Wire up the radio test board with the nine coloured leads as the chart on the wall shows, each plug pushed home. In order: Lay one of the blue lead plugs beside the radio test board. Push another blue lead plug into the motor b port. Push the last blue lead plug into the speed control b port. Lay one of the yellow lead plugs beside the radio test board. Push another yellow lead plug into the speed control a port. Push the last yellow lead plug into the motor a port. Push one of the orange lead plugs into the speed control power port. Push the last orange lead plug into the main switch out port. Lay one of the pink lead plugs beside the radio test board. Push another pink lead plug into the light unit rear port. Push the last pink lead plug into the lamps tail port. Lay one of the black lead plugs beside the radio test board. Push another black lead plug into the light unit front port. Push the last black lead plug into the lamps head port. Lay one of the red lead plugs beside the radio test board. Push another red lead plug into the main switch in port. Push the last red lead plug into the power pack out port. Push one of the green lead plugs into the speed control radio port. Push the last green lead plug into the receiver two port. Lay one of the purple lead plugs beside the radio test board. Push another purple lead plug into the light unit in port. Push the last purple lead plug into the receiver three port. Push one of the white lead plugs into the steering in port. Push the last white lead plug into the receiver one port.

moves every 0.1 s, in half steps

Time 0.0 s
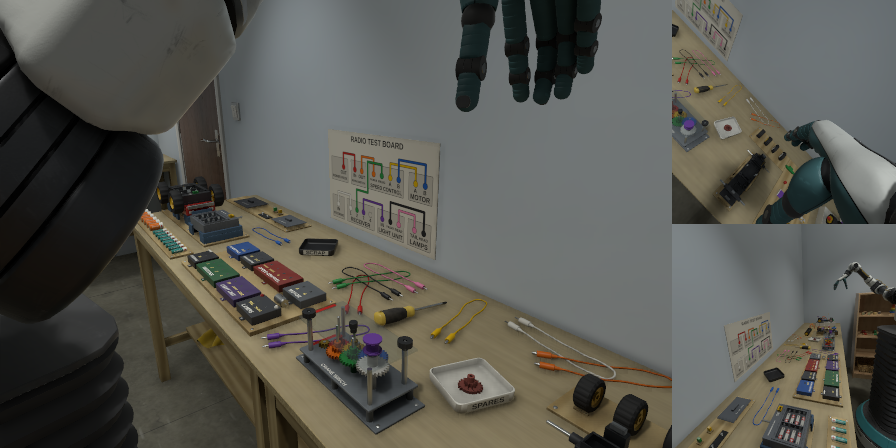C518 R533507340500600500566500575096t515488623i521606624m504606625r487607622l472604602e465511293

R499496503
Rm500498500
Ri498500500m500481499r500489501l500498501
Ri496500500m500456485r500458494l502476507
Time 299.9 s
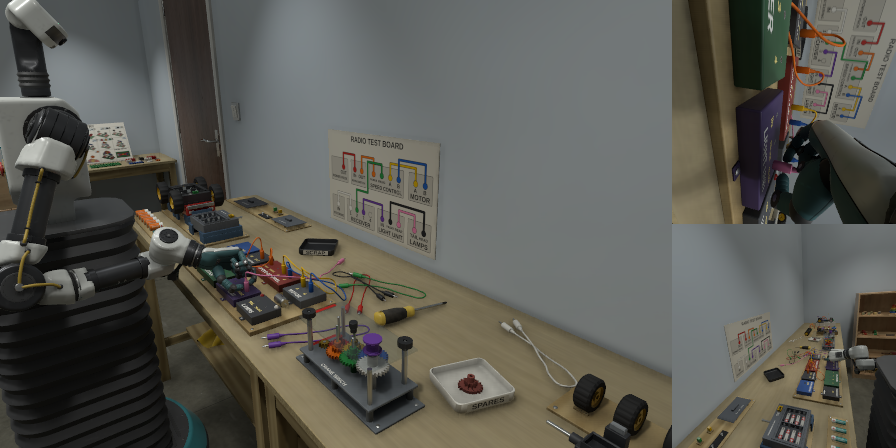C518 R442625500568556452561493579009t517530606i518563608m506545565r490542558l478541552e333599455

R495490507i499501500m500500506r500498506l500499503
R480476518m500500506r500499504l501499505
R479462526i500499500m500499505r500500504
R494452525502502499500m500500502r500500502l501499504
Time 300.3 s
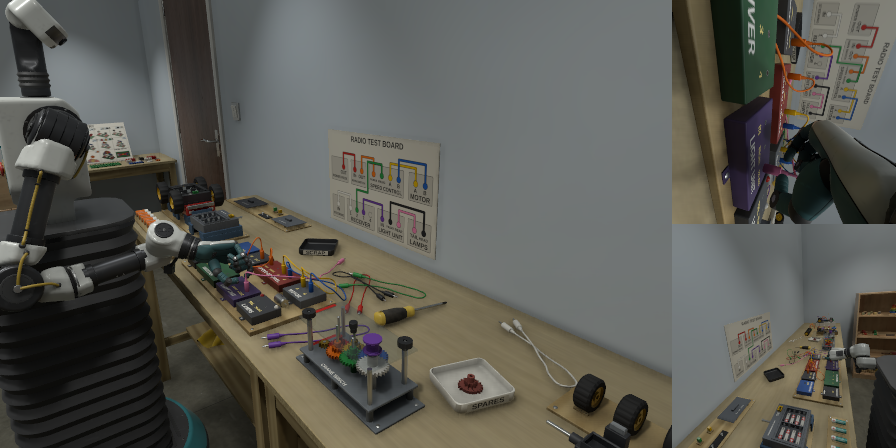C518 R439622502568556453561493579009t517530606i518564608m506544572r490541563l479539558e329601460

R525436524m500500502r500500502
R559416525502502499500r500500502
R579404526502502499500r500500502
R583408525504502500500m500499501r500499501
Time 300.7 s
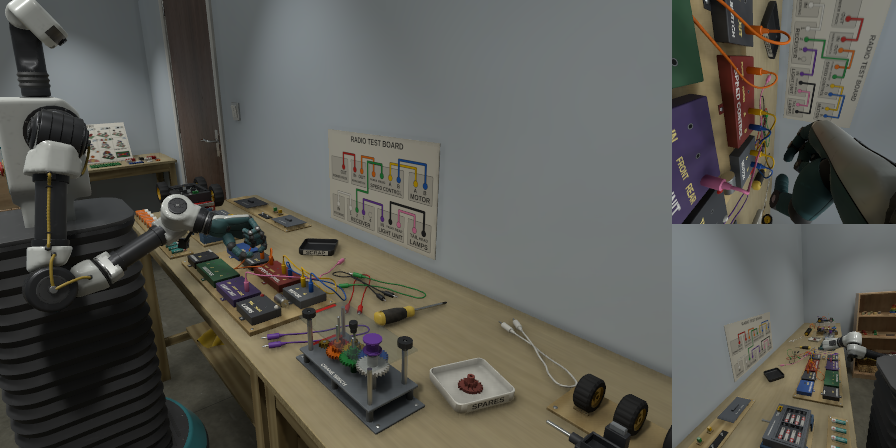C518 R449607507567557453562491578009t517530606i518564608m506544573r490541565l479539560e343606466

R585418524513506505500
R598416524529514510500
R602424522545522516500
R594440521555528518500
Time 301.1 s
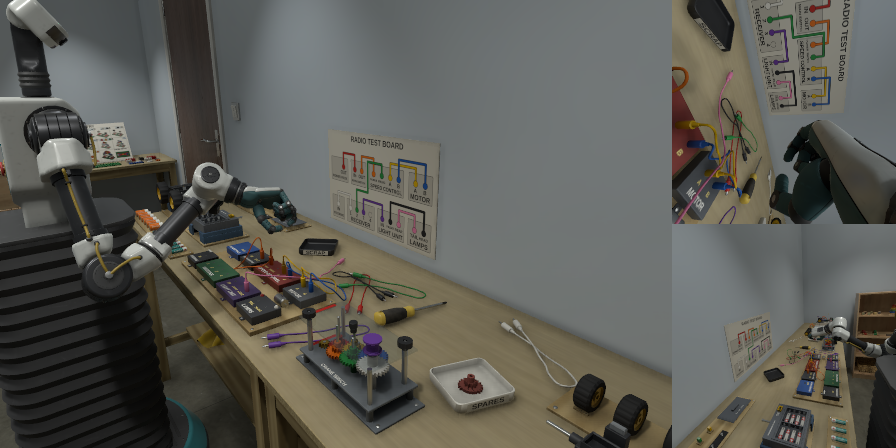C518 R469590512557572461571480567008t517530606i518564608m506543574r490540566l479539560e373603469

R582460518560532520500
R567472515563534521500
R558480510562536519500
R553488508560538520500
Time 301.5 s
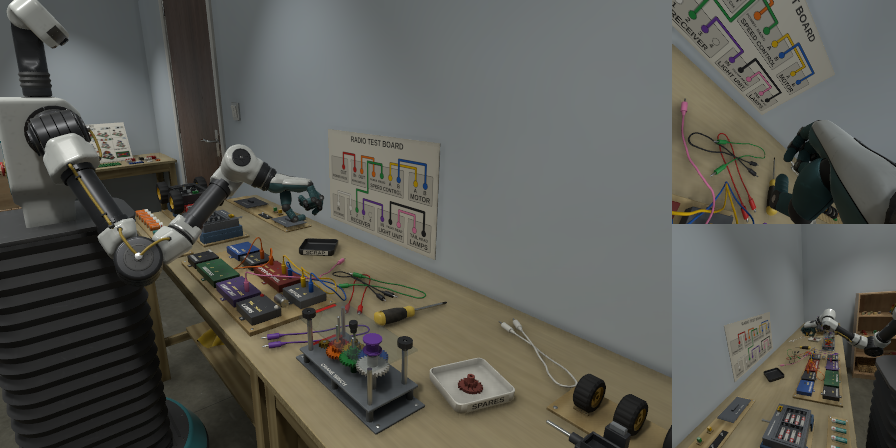C518 R481587515540590481586470541008t517530606i518564608m506543574r490540566l479539560e390595472

R549492510560540520500
R546494509560542518500
R546496507558542519500
R545496505558542519500
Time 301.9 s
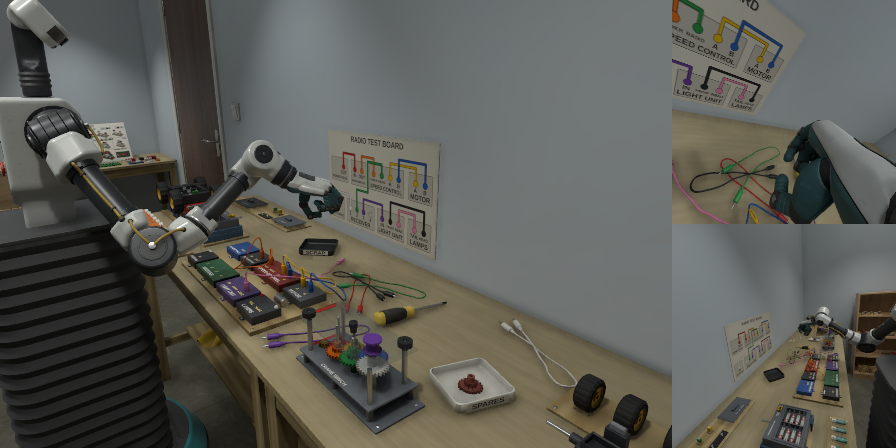C518 R492586518524596515597476498008t517530606i518564608m506543574r490540566l479539560e398590475

R541496507555542518500
R538498506552540517500
R532498507544536514500
R527498505537532513500
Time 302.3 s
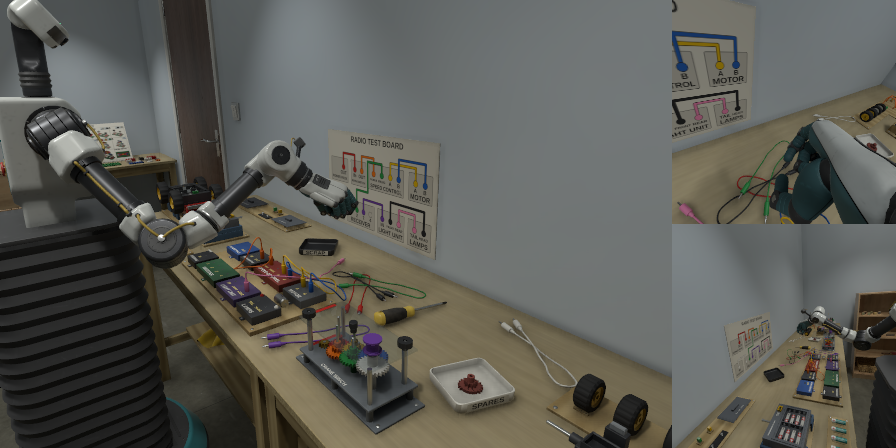C518 R500586520520589541594494466008t517530606i518564608m506543574r490540566l479539560e403587478

R518496505527522509500
hold
hold
hold
hold
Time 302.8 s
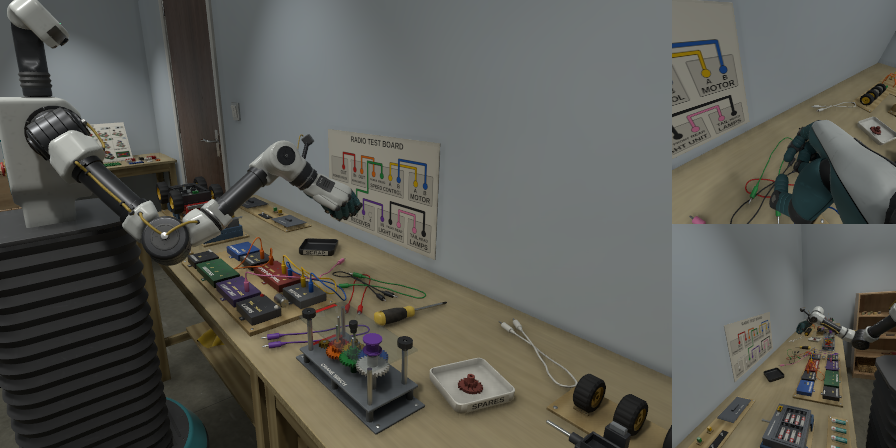C518 R502586521521586547592500460008t517530606i518564608m506543574r490540566l479539560e404586479

hold
R495496498
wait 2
R496496500
hold
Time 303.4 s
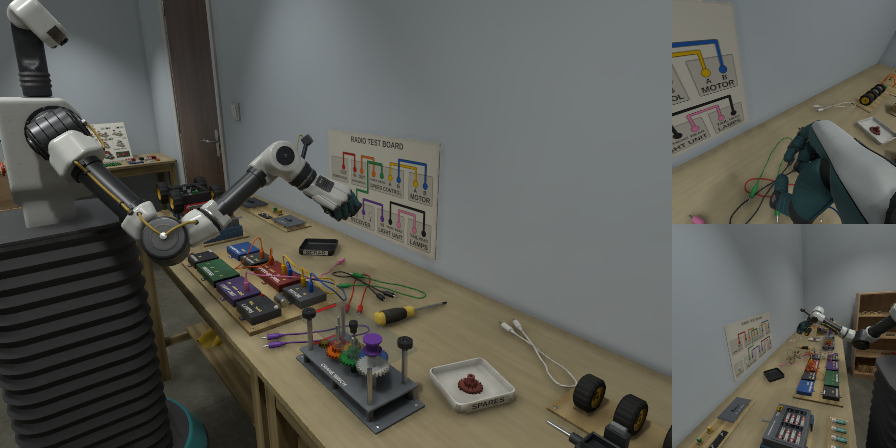C518 R501586520521586547592500460008t517530606i518564608m506543574r490540566l479539560e404586479

hold
B501503500
B505513499
B512527499
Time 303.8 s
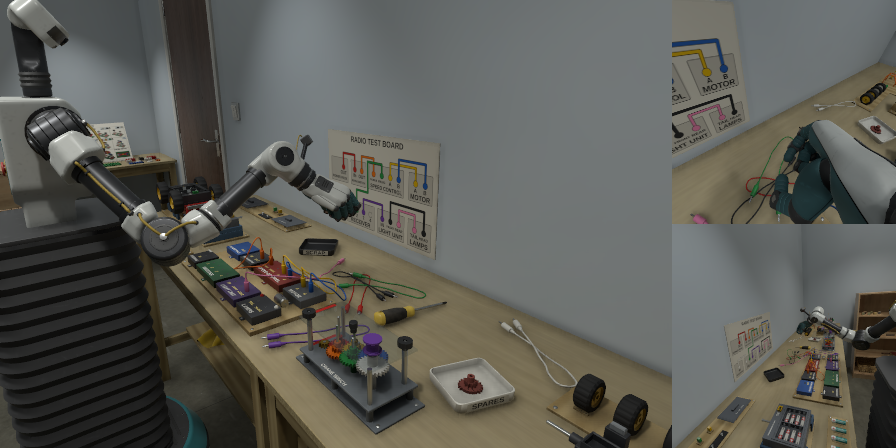C518 R501587522521586547592500460008t517530606i518564608m506543574r490540566l479539560e403586481

B518541498
B521549498
B522552498
B520547498
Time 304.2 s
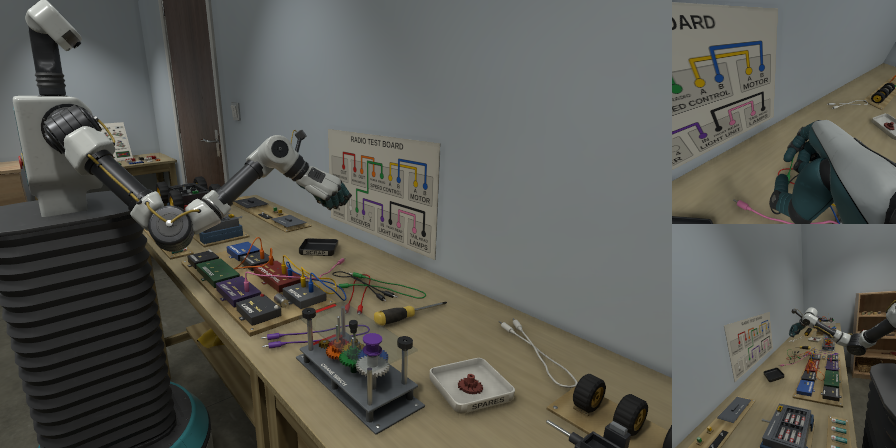C518 R495586546521586547591499459008t517530606i518564608m506543574r490540566l479539560e399586501

R502500490 B516538498
B511524498
B504509499
hold
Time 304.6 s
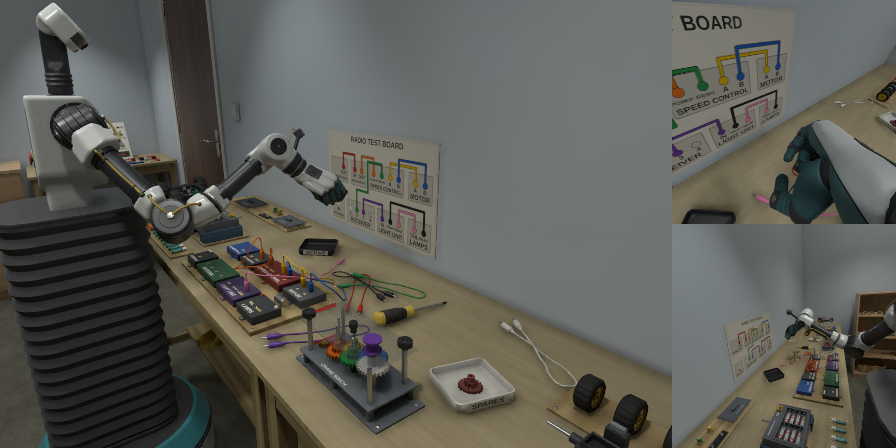C518 R494586554521586546591500459008t517530606i518564608m506543574r490540566l479539560e396585511

hold
hold
hold
hold
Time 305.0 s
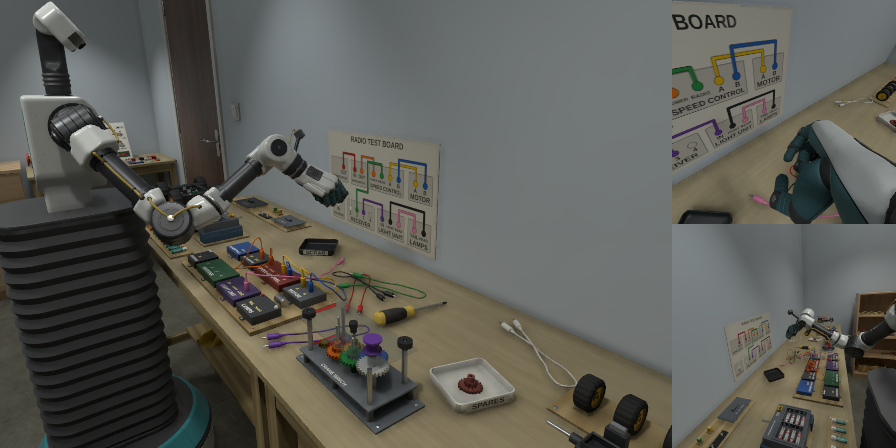C518 R494586552521586547591500459008t517530606i518564608m506543574r490540566l479539560e396586512

hold
hold
hold
hold
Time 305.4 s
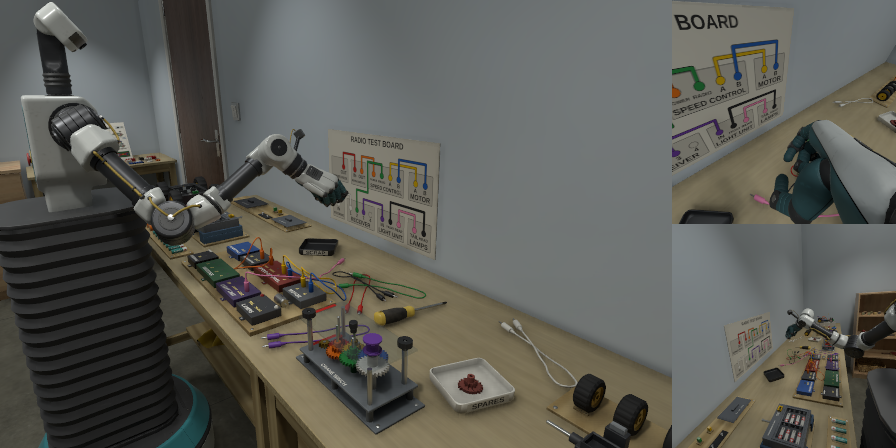C518 R494586552521586547591500459008t517530606i518564608m506543574r490540566l479539560e396586512

hold
R496522502
R498550501
R498582501502502499500
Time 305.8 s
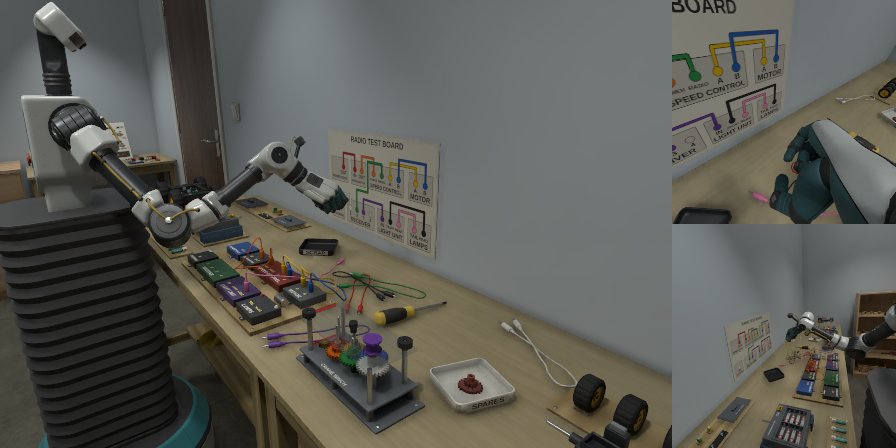C518 R494591552521586547591500459008t517530606i518564608m506543574r490540566l479539560e394587512

R498594501
R498602501
R499598503
R499588503
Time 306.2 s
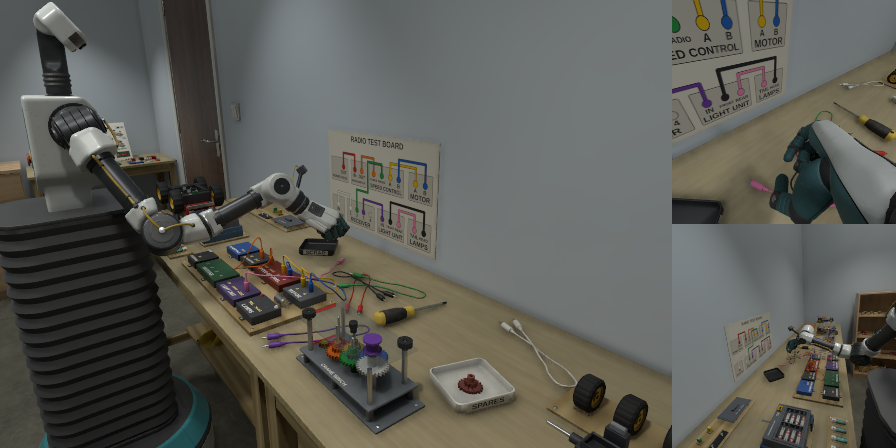C518 R495613553522585547591500458008t517530606i518564608m506543574r490540566l479539560e388593513

R498576501
R497560499
R498544501498500501500
R498524501
